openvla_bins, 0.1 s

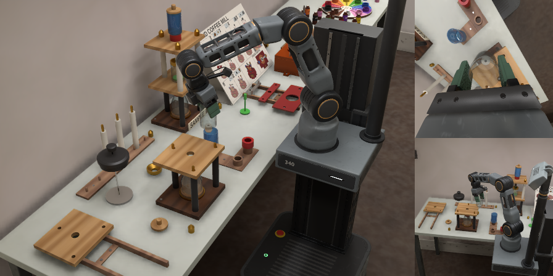R 6 -97 1693, 31 66 68, 53 47 -70, 52. Base. Camera 2006, -3 -82 -57

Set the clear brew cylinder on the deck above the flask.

118 136 116 128 125 126 131 128 128 128
